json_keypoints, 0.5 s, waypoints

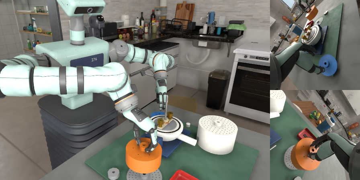R 582 -179 133, 0 0 -100, 100 1 0, 18, tips 12 21 104, 21 51 106, 5 53 105. L 419 149 75, 0 0 -100, -77 64 0, 52, tips 12 -7 105, 20 -72 106, 5 -71 105. Base. Camera 848 -534 491, -59 70 -40, 76 65 0
{"right": {"points": [582.3, -179.4, 252.9, 563.3, -179.1, 132.9, 601.3, -178.9, 132.9], "thumb": [12.4, 21.2, 104.3], "index": [20.8, 50.9, 105.7], "middle": [5.1, 52.8, 104.8]}, "left": {"points": [419.2, 149.0, 194.8, 391.4, 171.9, 74.8, 446.7, 126.1, 74.7], "thumb": [12.4, -7.1, 104.8], "index": [20.4, -71.7, 105.5], "middle": [5.4, -71.3, 105.2]}, "base": [0.0, 0.0, 0.000]}

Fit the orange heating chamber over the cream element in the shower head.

{"right": {"points": [575.6, -154.0, 364.1, 563.9, -153.7, 244.1, 586.8, -153.6, 244.0], "thumb": [14.4, 35.2, 101.3], "index": [18.8, 42.9, 103.8], "middle": [5.1, 46.8, 102.8]}, "left": {"points": [419.1, 149.0, 194.7, 391.2, 171.9, 74.8, 446.7, 125.8, 74.7], "thumb": [12.5, -7.4, 104.7], "index": [20.4, -71.9, 105.5]}, "base": [0.0, -0.1, 0.000]}
